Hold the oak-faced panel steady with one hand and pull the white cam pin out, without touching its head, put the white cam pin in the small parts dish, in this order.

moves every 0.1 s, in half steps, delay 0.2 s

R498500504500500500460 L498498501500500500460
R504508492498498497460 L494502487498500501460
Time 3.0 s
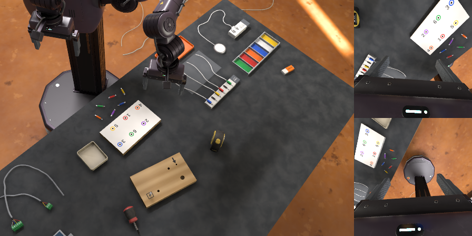C559 R438723431500600500401500510110e374659472 L522755423500600500400500510110e538671496

R512522475496496493460e496526462 L487506466495502503460
R522542457492492488500e490550435 L480512437493502507500
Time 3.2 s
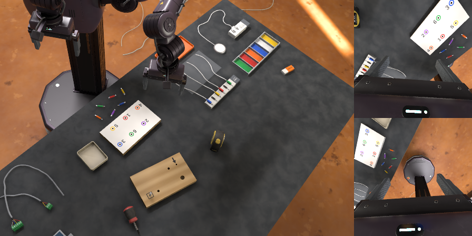C559 R438724430501600499400501509110e373660471 L522755422500600500401500510110e538671495

R532558443491490482460e483568420 L473516412488502511460
R538564434488488482460e485566431 L468518401486504512460
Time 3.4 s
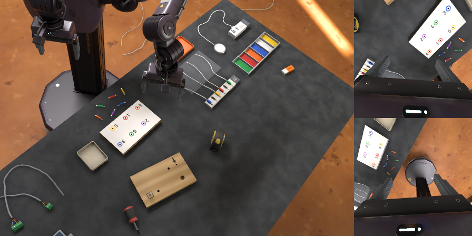C559 R441729425505600497400505506083e372665464 L520756415497600497401497511094e538671490

R541562435487486480460e489556450 L468516401484504513460
R542560436483486478460e488550460 L469516403483504514460
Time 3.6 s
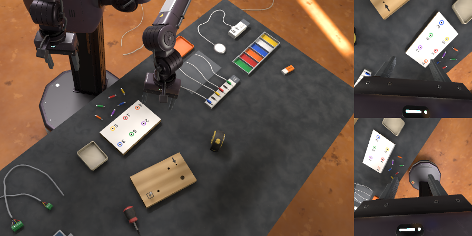C559 R444734419510599495401510503061e371669460 L517758407494600494401494512073e537672487

R542558436480486477460e487550466 L469514403481504515460
R542556436480486477500e488554464 L467512399479504516463
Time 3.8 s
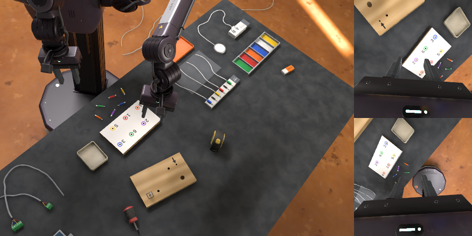C559 R450743410520597489402520495025e369678452 L513761393487598487402489514037e536675476

R543552435479484476500e488568460 L468512397478504517500
R540546437479484476500 L468510401474506519500
